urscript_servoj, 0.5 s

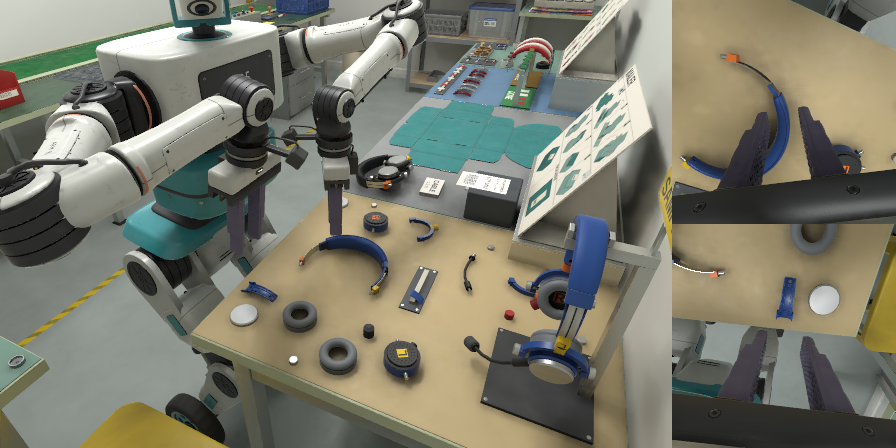R joints 90 50 -78 133 -72 100 -97, 274 -175 129, -16 -1 -99, 5 -100 0, 39. L joints 106 17 -107 116 -81 73 -50, 336 27 65, -1 0 -100, -58 81 1, 34. Torso joints 288. Base. Camera 746 -636 592, -43 71 -56, 86 52 -1
servoj([1.5708, 0.8680, -1.3630, 2.3234, -1.2653, 1.7444, -1.7007]) # right
rq_move(177) # right
servoj([1.8510, 0.2981, -1.8688, 2.0163, -1.4063, 1.2708, -0.8684]) # left
rq_move(187) # left
set_torso([0.288])
set_base([0.000, 0.000, 0.0000])

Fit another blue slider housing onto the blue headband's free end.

servoj([1.5691, 0.8659, -1.3652, 2.3168, -1.2621, 1.7473, -1.7031]) # right
servoj([1.8338, 0.2902, -1.8823, 2.0119, -1.4342, 1.2533, -0.8598]) # left
set_base([0.000, 0.000, 0.0002])
